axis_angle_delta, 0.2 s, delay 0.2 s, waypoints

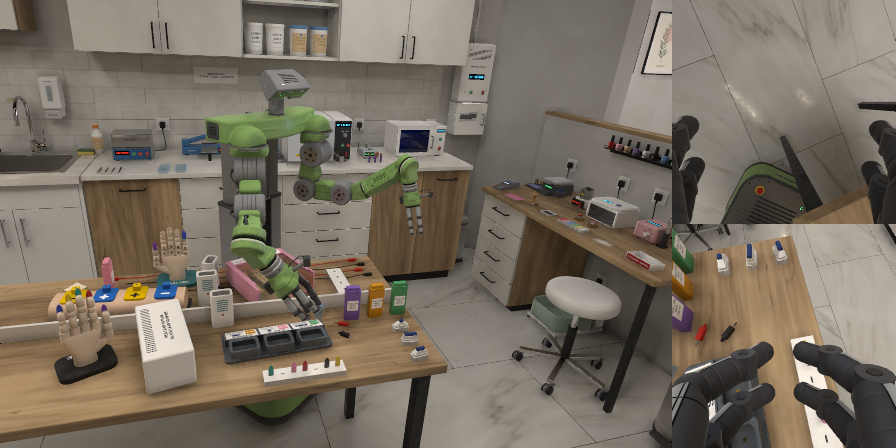R 623 -523 180, 46 43 -78, 65 -76 -4, 14, tips 19 -15 147, 18 15 147, -18 15 147, -18 -16 146. L 542 282 141, 27 2 -96, 45 -89 10, 126, tips 18 74 147, 18 -74 147, -18 -74 147, -18 74 147. Base. Camera 1232 -1334 836, -52 77 -38, 82 57 5

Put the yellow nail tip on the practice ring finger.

right position: 0.0 0.1 0.1; rotation: -0.38 -0.15 -0.91 0.5; gripper: 1.4; index: 0.0 0.0 0.0; middle: 0.0 0.0 0.0; ring: 0.0 0.1 0.0
left position: 0.0 0.1 -0.1; rotation: -0.39 0.92 0.01 0.6
base: 0.2 -3.6 3.9
